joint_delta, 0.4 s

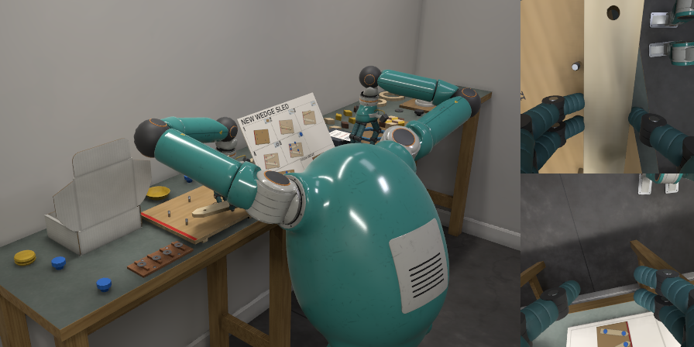R joints 137 119 -99 127 111 -99 -54, 318 -398 168, 0 0 -100, 0 100 0, 49, tips 0 -34 146, 12 32 147, -12 32 147. L joints 122 59 -92 115 -75 76 -108, 422 100 76, 0 0 -100, -99 11 0, 36, tips 0 27 145, 12 -26 146, -12 -27 146. Torso joints 434. Base. Camera -877 1034 865, 71 -58 -40, -63 -77 0

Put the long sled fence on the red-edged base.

R501500501500501499500501t500500500i500500500m500500500 L476535493458493506426486t500478493i500517495m500517495 B500500500
